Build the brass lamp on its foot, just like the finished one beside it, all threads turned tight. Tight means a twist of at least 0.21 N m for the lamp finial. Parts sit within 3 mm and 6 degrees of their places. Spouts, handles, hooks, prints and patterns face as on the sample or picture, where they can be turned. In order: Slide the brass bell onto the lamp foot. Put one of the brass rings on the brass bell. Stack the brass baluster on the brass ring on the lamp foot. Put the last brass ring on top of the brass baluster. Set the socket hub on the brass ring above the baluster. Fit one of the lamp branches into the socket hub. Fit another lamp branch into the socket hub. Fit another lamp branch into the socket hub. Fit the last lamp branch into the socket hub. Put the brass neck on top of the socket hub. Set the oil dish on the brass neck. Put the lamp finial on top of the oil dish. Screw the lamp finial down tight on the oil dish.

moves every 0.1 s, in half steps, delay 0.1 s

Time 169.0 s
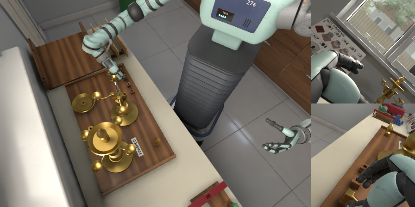C561 R461692399537591520546501411030t512519604i518561605m503561605e480646462 L599646301408491538537509592081t513510603i518411604m503411605e698623348

R507518503t500504500i500496500m500496500
R505514504t500504500i500496500m500496500
R502510503t500504500m500496500
R501504502t500504500i500496500m500496500
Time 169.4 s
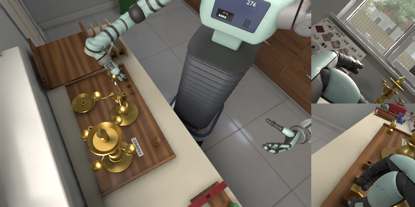C561 R462696399537591520546500411020t513524604i518556605m503556605e482648462 L599646301408491538537509592081t513510603i518411604m503411605e698623347

Rt500504500i500496500m500496500
Rt500504500i500496500m500496500
Rt500502500i500496500m500495500
R501498502499500498500t500499500i500496500m500495500
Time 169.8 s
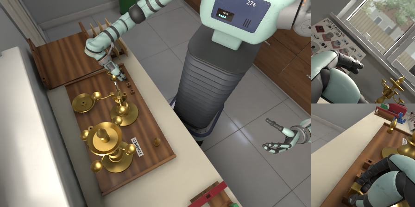C561 R462697399537591520546501411011t513527605i518551605m503551605e482649462 L599646301408491538537509592081t513510603i518411604m503411605e698623347

Ri500496500m500495500
Ri500501500m500495500
Rm500495500
Rt500501500i500499500m500497500
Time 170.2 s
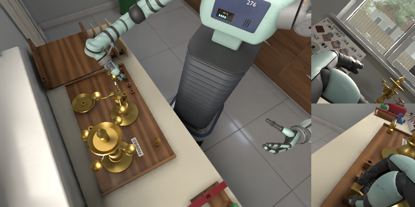C561 R462697399538590520546500411010t513526605i518551605m503545605e482649462 L599646301408491538537509592081t513510603i518411604m503411605e698623347

Rt500507498i500495499m500499499
Rt501513496i500491497m500498497
Rt501516495i499490496m501496497
R501496502
hold
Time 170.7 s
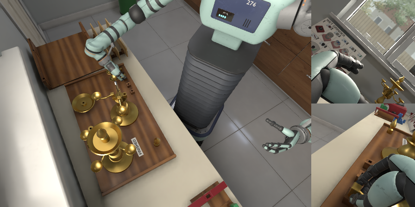C561 R462697399538590520546500411006t513528604i517549605m504545605e482649462 L599646301408491538537509592081t513510603i518411604m503411605e698623347

Rm500496498
hold
hold
R501482502
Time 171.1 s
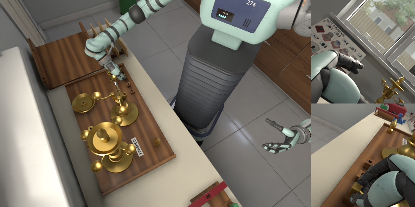C561 R462697399538590520546500411006t513528604i517549605m504545605e482649462 L599646301408491538537509592081t513510603i518411604m503411605e698623347

R500468500
R500460500500504500500
R502456499500510500500e498494515
R501450495503520501500
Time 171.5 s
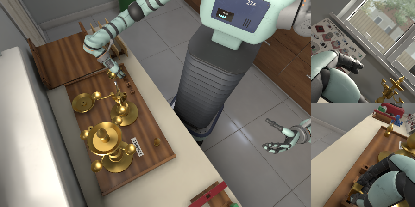C561 R462689399538590518543500410006t512528604i517549605m504545605e481647465 L599646301408491538537509592081t513510603i518411604m503411605e698623348

R502446487503530501500
R501446483502534499500
R501448483502534499500
R500452481502536499500
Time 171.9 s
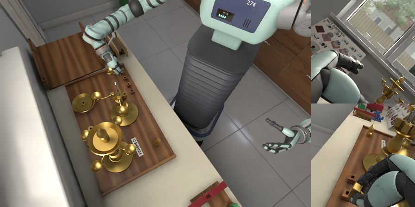C561 R462679395541590512523502403006t512528604i517549605m504545605e480645469 L599646301408491538537509592081t513510603i518411604m503411605e698623348

R500456481503536498500
R503458482503536498500
R503460482502536499500e503496512
R500460481502536499500e501498509
